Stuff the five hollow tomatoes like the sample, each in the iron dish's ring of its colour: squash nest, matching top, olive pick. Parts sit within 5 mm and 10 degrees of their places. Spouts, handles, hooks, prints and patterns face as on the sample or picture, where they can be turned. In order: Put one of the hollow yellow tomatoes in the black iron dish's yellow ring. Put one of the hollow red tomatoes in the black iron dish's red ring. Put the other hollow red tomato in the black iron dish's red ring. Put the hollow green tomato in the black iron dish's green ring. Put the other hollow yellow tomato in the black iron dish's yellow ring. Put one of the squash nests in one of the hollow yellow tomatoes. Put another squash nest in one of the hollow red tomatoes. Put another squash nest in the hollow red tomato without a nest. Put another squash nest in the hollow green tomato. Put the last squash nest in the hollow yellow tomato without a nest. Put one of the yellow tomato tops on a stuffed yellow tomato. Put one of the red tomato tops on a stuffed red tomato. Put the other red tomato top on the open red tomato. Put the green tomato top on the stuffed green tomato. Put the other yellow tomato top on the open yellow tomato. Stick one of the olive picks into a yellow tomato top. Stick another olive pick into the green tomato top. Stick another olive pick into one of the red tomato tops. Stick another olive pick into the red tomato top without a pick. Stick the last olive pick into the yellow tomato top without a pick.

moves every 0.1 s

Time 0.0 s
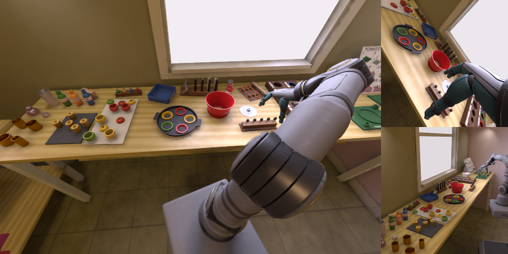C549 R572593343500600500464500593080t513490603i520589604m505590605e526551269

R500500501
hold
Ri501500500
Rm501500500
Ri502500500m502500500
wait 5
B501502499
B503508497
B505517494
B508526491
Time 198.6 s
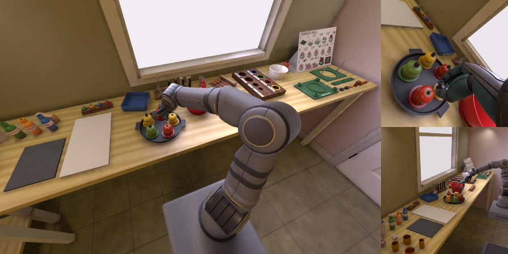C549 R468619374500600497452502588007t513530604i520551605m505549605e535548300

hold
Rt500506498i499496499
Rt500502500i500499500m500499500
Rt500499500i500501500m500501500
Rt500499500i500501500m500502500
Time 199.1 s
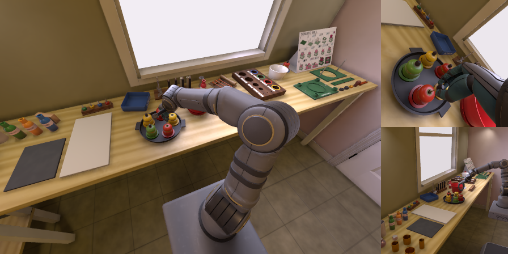C549 R468620374500600497452503588009t513528604i520551605m505550605e535549300

Rt500499500i500502500m500502500
Rt500499500m500502500
hold
Rt500499500m500502500
R500499500t500497500i500501500m500503500
R500493500501500500500t500493500i500506500m500507500
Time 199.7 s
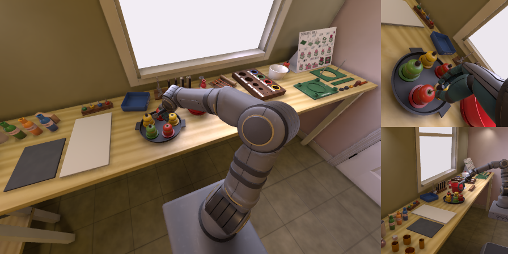C549 R468620374500600497452503588014t513526604i520554605m505553605e535549300

R500487501502500500500t500493500
R498483504503500500500
R496483508
R494488512
R492494515
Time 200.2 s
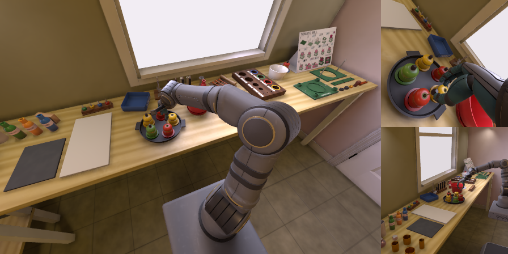C549 R467615376500600500452500588027t512520604i520559605m505559605e534548300

R493500512
R496504508
R498509503
R499514501
R500518501
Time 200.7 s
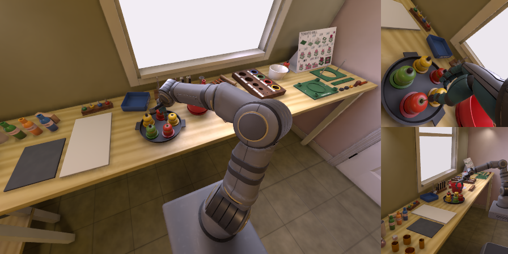C549 R465617379500600500452500588027t512520604i520559605m505559605e533550303

R500521501
R501522501
R501523500
R500522500
R500521500
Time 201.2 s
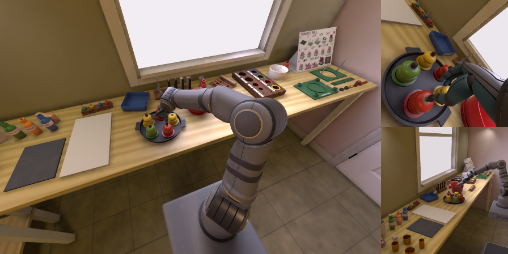C549 R465625379500600500452500588027t512520604i520559605m505559605e532550306

R500515500
Rt501499501
hold
hold
Rt500498501
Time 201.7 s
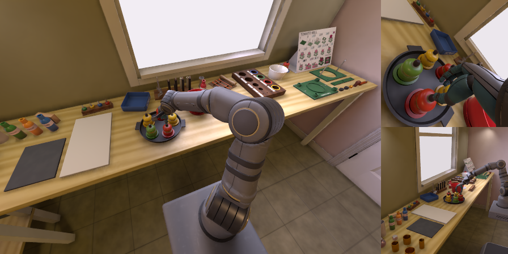C549 R465627379500600500452500588026t513520604i520559605m505559605e532551307

hold
R501506501t500497501
R501502501
R501497501
R501493501501500501500
R503488501
R512481504501502501500
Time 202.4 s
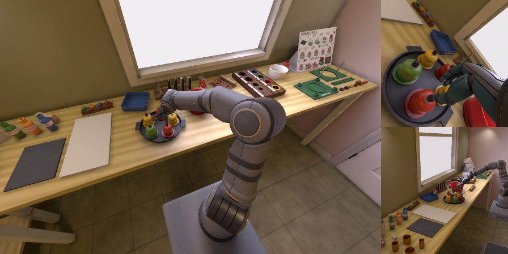C549 R465625379500600500452500588029t513518605i520559605m505559605e532550306

R525477509500505500500t500501499
R543480515500509500500
R558485520500512500500
R568492522500514500500
R573496524500515500500
